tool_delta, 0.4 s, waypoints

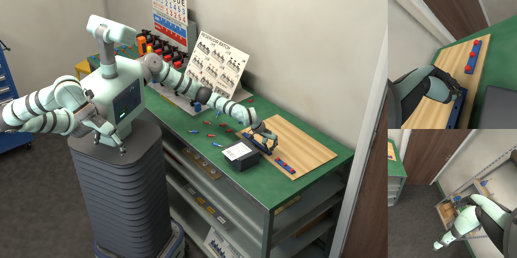R -286 779 954, 0 100 0, 88 0 -47, 81, tips 13 -10 103, 18 89 104, 3 90 105. L 294 1245 1470, 1 100 -1, -100 1 1, 3, tips 13 -30 104, 20 -46 106, 5 -46 105. Base. Camera 1284, -3 60 80, 100 4 0

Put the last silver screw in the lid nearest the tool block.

R500500500 L500500494500500500498t500499500i499501499m500500500 B500500500
